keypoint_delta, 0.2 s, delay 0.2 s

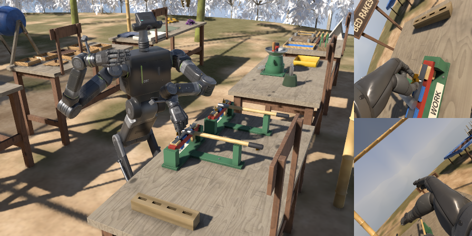R -241 361 1530, 96 1 29, 28 -28 -92, 96, tips 15 -12 123, 21 106 124, 4 106 125, -13 107 122, -28 104 102. L -9 787 1571, 12 99 9, -38 -4 92, 4, tips 16 -33 124, 16 -60 125, 7 -45 63, -10 -43 56, -22 -42 51. Base. Camera 945, -1 41 91, 100 2 0

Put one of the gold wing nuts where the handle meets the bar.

R500500500 L499511500503500496499500504t502488496i502511496m500500500r500501500l500500500 B500500500
